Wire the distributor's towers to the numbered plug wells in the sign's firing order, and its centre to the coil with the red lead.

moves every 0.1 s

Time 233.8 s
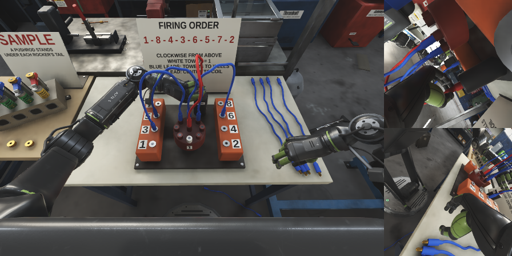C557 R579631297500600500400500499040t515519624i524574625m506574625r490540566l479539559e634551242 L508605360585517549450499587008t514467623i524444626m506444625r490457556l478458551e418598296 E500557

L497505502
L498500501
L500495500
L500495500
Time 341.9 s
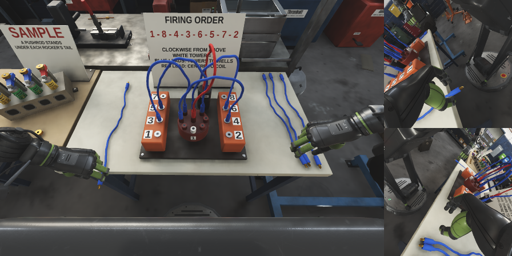C557 R588615300500600500400500498040t515519624i524575626m506575625r490540566l479539560e634546237 L420634287500600497400500500034t515478624i523429625m507428625r490460566l479461560e377519264 E500557

L502517502497500500500t500499500i500501500
L501514501t501489498i500505499m500505499r500499499l500500499
L500510500499500500500t500498500i500502500m500503500r500499500l501500500
L500506499t501488497i500506499m499505499r500500498l500500499
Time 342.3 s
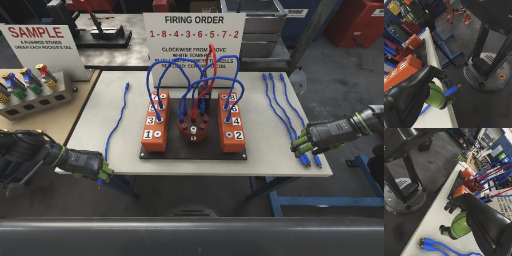C557 R588615300500600500400500498040t515519624i524575626m506575625r490540566l479539560e634546237 L421640287500600494400500500025t516472624i523432625m507432625r490460566l478461559e377525268 E500557

L500503500t499503501i500500501m500500501r500500501l500500501
hold
Lr500500501
hold
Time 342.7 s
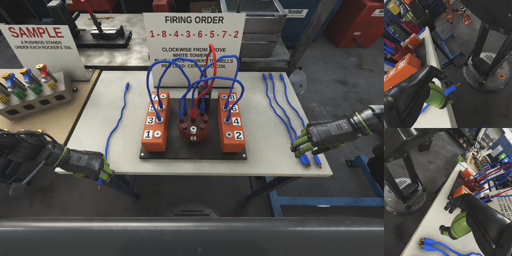C557 R588615300500600500400500498040t515519624i524575626m506575625r490540566l479539560e634546237 L421641287500600493400500500025t515473625i523433626m507433625r490460566l478461560e377526269 E500557

hold
Lt500494500i500506500m500505500
hold
Lt500494500i500506500m500505500
Lt500495500i500506500m500505500
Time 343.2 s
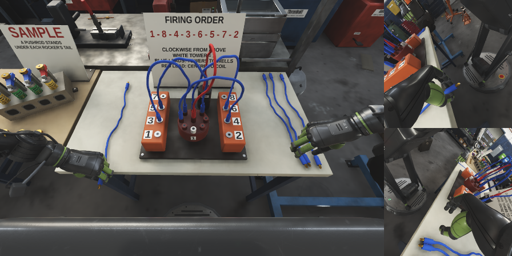C557 R588615300500600500400500498040t515519624i524575626m506575625r490540566l479539560e634546237 L421641287500600493400500500014t515467625i523439626m507438625r490460566l478461560e377526269 E500557

Lt500495500i500506500m500505500
Lt500500499i500501500m500505500
Lt500496499i500503499m500501499
Lt501490497i499505498m499503498r500500498l501500498
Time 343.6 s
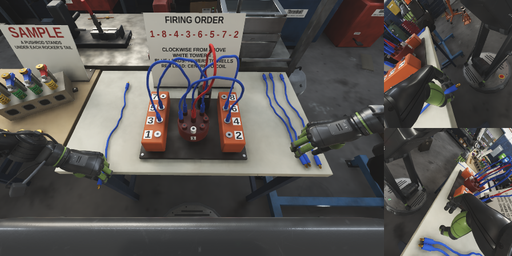C557 R588615300500600500400500498040t515519624i524575626m506575625r490540566l479539560e634546237 L421641287500600493400500500012t515468625i524441626m507441626r490460566l478461560e377526269 E500557

Lt502484495i499508497m499505497r500500497
Lt502483495m499506497l501500497
Li499508497m500507497r500500497l501500497
Lt502485495r500500497
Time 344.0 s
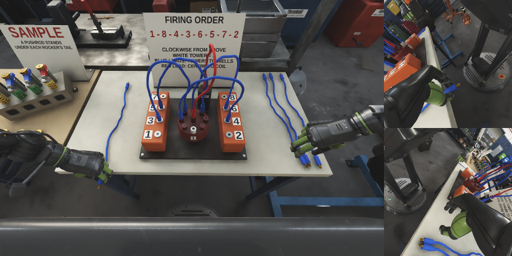C557 R588615300500600500400500498040t515519624i524575626m506575625r490540566l479539560e634546237 L421641287500600493400500500009t515465624i524441626m506441625r490460563l479461556e377526269 E500557

Li498509497r500500497l501500498
Lr500500497l500500498
hold
Lt501493498i499504499m500503499r500500499
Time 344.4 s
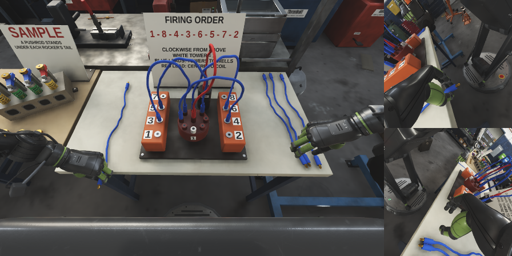C557 R588615300500600500400500498040t515519624i524575626m506575625r490540566l479539560e634546237 L421641287500600493400500500009t515465624i524441626m507441625r490460560l479461554e377526269 E500557

Lt500500501i501500500m500501500r500500501l500500501
Lt500502500i500498500m500498500
Lt500504500i500496500m500496500
Lt500505499i500493500m500493500r500500502l500500502
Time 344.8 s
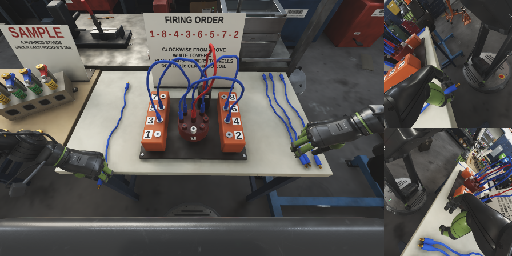C557 R588615300500600500400500498040t515519624i524575626m506575625r490540566l479539560e634546237 L421641287500600493400500500014t515468625i524439626m507439625r491460561l479461555e377526269 E500557

Li500495500m500495500r500500503
Lt500502500m500498500r500499503l500500503
Lr500500503
hold
L500498499l500500502
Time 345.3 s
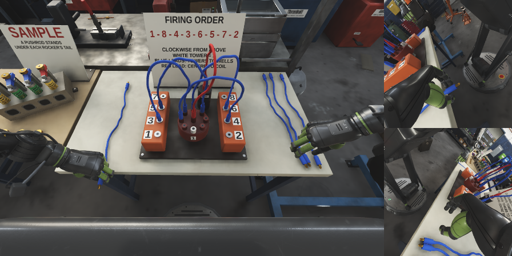C557 R588615300500600500400500498040t515519624i524575626m506575625r490540566l479539560e634546237 L421641287500600493400500500022t515472625i524434626m507435625r491460565l479461558e377526269 E500557

Lr499500501
hold
hold
Lt500494500i500507500m500505500
hold
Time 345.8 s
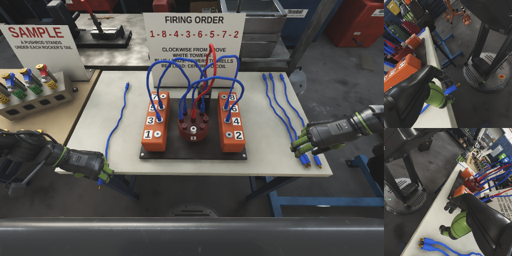C557 R588615300500600500400500498040t515519624i524575626m506575625r490540566l479539560e634546237 L421641287500600493400500500021t515471625i524435626m507435625r490460566l478461560e377526269 E500557

Lt500494500i499507500m500506500
Lt500495500i499507500m500506500
Lt500500499i499502499m500506499
Lt501494498i500504498m499502499
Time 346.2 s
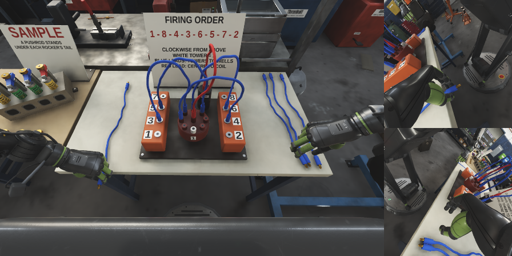C557 R588615300500600500400500498040t515519624i524575626m506575625r490540566l479539560e634546237 L421641287500600493400500500012t514468625i524442627m507441626r490460566l478461560e377526269 E500557

Lt502487496i499505498m499503498r500499498l501500498
Lt502481494i499507497m499504497r500500497
Ll501500497
Lt501484495i498509497m500507497r500500497
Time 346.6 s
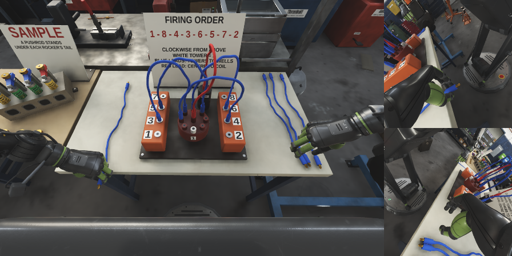C557 R588615300500600500400500498040t515519624i524575626m506575625r490540566l479539560e634546237 L421641287500600493400500500010t515466624i524441626m506441625r490460564l479461558e377526269 E500557

Lt502485495r500500497l501500497
hold
Lr500500497l500500498
L501493500t503474490i498515495m499512494l500500498
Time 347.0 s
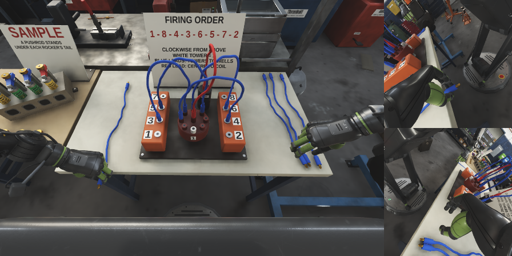C557 R588615300500600500400500498040t515519624i524575626m506575625r490540566l479539560e634546237 L421641287500600493400500500010t515466624i524441626m507441625r490460560l479461555e377526269 E500557

L504481502t506460478i496522490m498520489r500499498
L511471505501501499500t507454472i495525487m498523486r500499498l500499498
L520466508503502499500t508454472i494525487
L522469508506503497500r500499498l500499498
